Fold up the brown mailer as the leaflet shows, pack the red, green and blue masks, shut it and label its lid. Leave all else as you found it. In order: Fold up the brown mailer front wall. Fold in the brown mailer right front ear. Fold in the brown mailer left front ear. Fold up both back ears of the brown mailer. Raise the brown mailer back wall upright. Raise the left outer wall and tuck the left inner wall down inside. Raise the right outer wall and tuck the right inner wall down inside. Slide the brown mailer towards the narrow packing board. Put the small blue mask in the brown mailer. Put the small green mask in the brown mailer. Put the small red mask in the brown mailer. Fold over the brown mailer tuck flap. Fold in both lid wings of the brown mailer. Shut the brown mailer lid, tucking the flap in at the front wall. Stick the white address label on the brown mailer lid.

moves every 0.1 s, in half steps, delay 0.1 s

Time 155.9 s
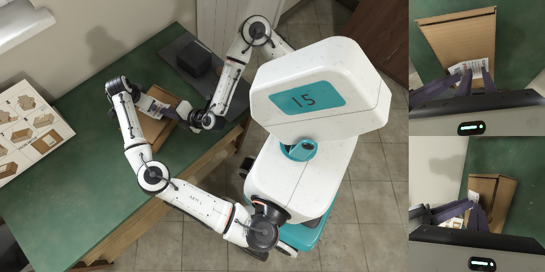C567 R458734379428555543547584472000e536654404 L446735386517594530414500551028e465678298

R494488503500500502500
R500500500
hold
R504500496
R515500494
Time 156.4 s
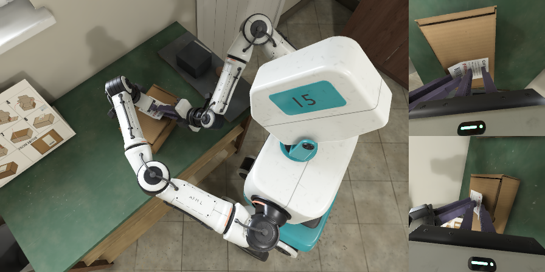C567 R457732379428555543547584472018e536653405 L446735386517594530414500551028e465678298

R523498488
R524496486
R524496486
R524496484e499488490
R532490499e512482501 L498502500
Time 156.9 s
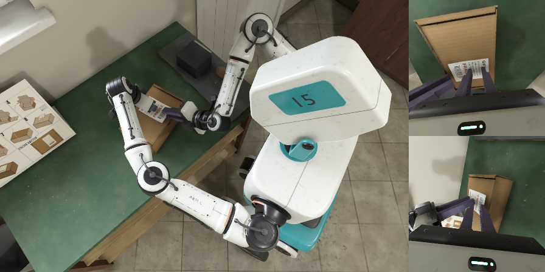C567 R463731376428555543547584472018e537651403 L446737386517594530414500551027e465678298

R549478529e539472530 L498490500
R560468559496498496532e572466564 L504478496
R557466572489496489500e601470587 L519474490
R551472574484494484500e625482594 L530482483
R546474575482492482500e638494587 L537494478
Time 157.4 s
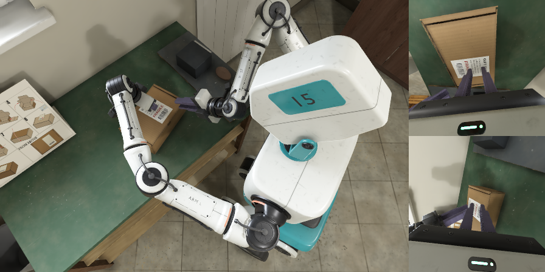C567 R477724388430561538552580469028e559644421 L449733385517594530414500551028e463676294

R544472577480492482500e641506573 L532504479
R544472577480494482500 L519514488
R544472577480492482500 L509522495
R544472577482492482500 L502526498
R536476560485494486500 L500510500
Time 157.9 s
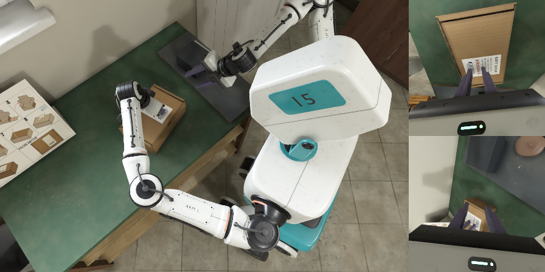C567 R489716409439577519567563459050e595650437 L454736381517594530414500551028e461677288

R517488528493496493500 L498474500
R503498506 L493448489500500500522
L485446468
L475456447e492472457
L467460430
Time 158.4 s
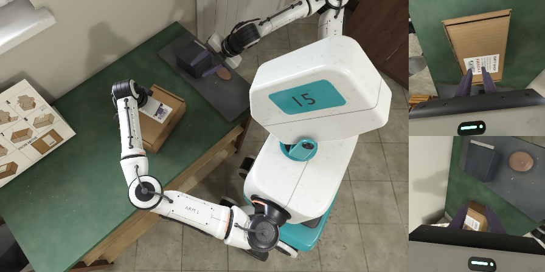C567 R493713415442581514570557458050e599653438 L452727377517594530414499551028e460672283

L464462422
L462464420
L462464420
R500500500 L462464420
L464466420e501486448
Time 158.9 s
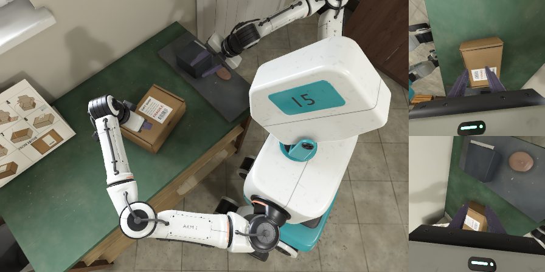C567 R493713415442581514570558458050e599653438 L442716355517594530414499551050e458670266

L464464422e503484454
L464464422e505488456
L462464420e507490456
L469472434
L485486468
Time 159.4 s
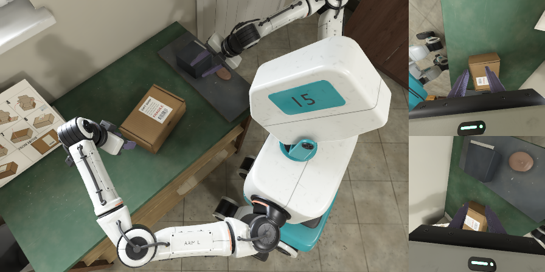C567 R493713415442581514570557458050e599653438 L432707333517594530414499551050e460667253

hold
hold
hold
hold
hold
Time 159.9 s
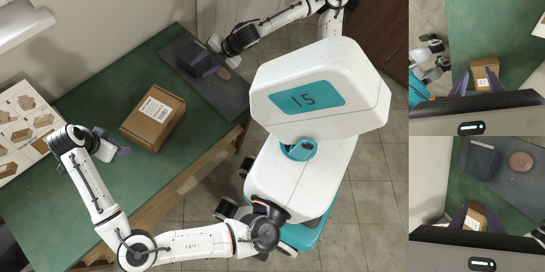C567 R493713415442581514570557458050e599653438 L431706331517594530414500551050e460667253

hold
hold
hold
hold
hold
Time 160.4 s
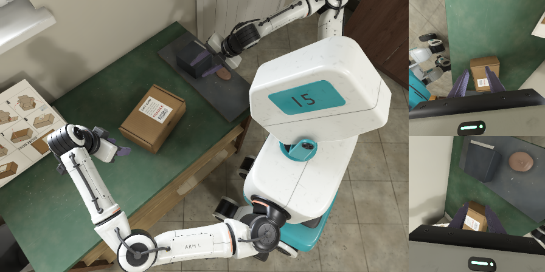C567 R493713415442581514570557458050e599653438 L431706331517594529414500551050e460667253

hold
hold
hold
hold
hold
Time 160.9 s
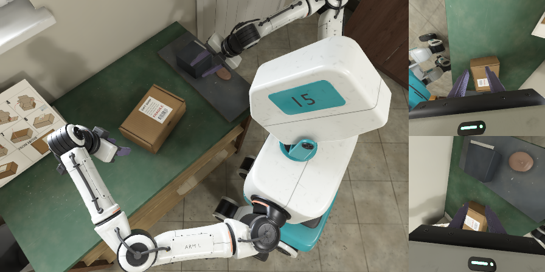C567 R493713415442581514570557458050e599653438 L431706331517594529414500551050e460667253

done
